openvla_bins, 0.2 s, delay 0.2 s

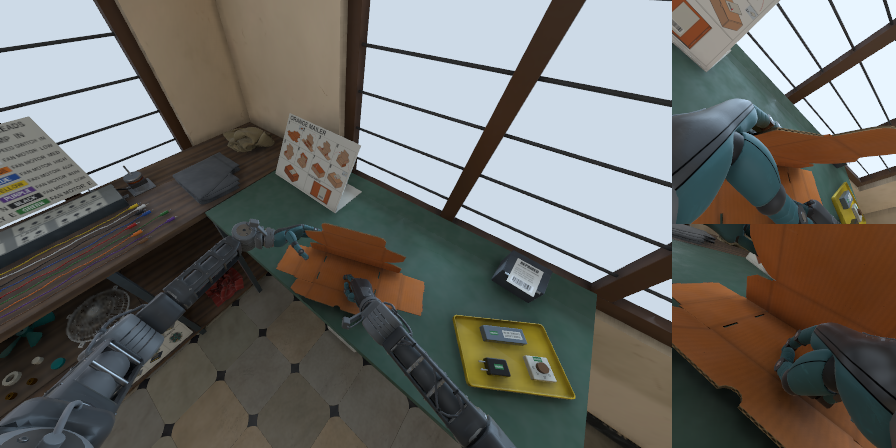R 45 242 752, -27 48 84, 0 -87 50, 0, tips 33 78 95, 29 108 121, 6 40 64, -10 38 59. L -63 67 714, 85 47 -24, -49 51 -71, 96, tips 15 12 123, 21 -106 124, 4 -106 125, -12 -107 122. Base. Camera 726, 0 -65 -76

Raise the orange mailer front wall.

128 128 128 128 128 128 0 128 128 128 128 128 128 128 128 128 128 128 128 126 139 126 139 127 130 255 128 128 128 128 128 128 128 128 128 127 128 128 128 128 128
